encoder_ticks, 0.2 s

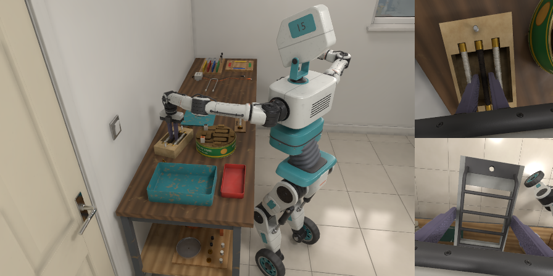R joints 123 79 -116 88 -84 96 -28, 418 -523 158, 0 0 -100, -58 81 0, 120. L joints 98 41 -116 55 108 -77 -56, 587 400 55, 0 0 -100, -91 -42 0, 21. Torso joints 344. Base. Camera -679 1252 1025, 63 -55 -54, -67 -74 -3
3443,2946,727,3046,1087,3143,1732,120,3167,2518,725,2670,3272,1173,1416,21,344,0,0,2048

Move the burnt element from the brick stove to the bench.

3445,2946,728,3047,1087,3146,1733,110,3167,2519,725,2670,3271,1174,1415,14,344,0,0,2048
